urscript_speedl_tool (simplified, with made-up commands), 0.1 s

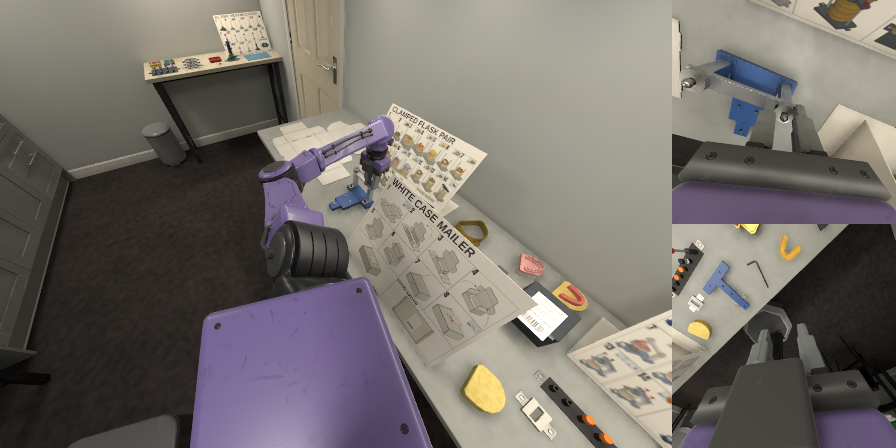R 440 322 -378, 1 100 0, -4 0 -100, 35. L 131 559 629, 0 100 -1, 66 -1 -75, 25. Base. Head 76 52. Camera 674, 0 79 62, 100 0 0

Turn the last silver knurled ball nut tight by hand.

right: speedl(in_tool([0.000, 0.000, 0.000, 0.00, 0.00, 0.00]), a=5)
right: rq_move(159)
left: speedl(in_tool([0.005, 0.010, 0.000, 0.00, 0.00, 0.90]), a=5)
left: rq_move(255)
set_base([0.000, 0.000, 0.00])
set_head([0.00, 0.00])
